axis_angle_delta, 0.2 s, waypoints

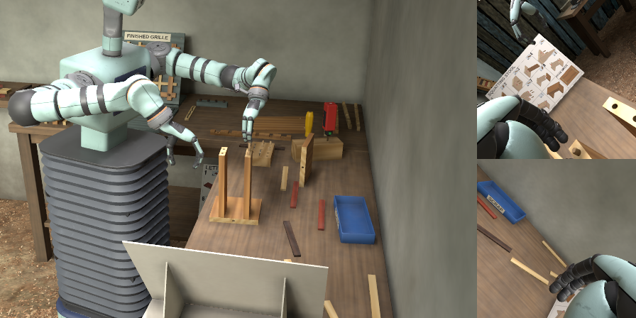R 523 -391 322, 0 0 -100, 97 26 0, 45, tips 13 10 104, 18 68 106, 4 68 105. L 563 -69 280, 1 -7 -100, -17 98 -7, 18, tips 13 -24 104, 18 -54 105, 4 -55 105. Base. Camera 1132 -1480 893, -36 84 -41, 92 40 2

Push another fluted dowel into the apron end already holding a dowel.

right position: 0.0 0.0 0.0; gripper: 4.4; index: 0.0 0.0 0.0; middle: 0.0 0.0 0.0
left position: 0.1 -0.4 -0.3; rotation: -0.01 -0.72 0.69 0.1; gripper: 1.8; thumb: 0.0 0.0 0.0; index: 0.0 0.0 0.0; middle: -0.1 0.1 0.0
base: 0.0 0.0 0.0
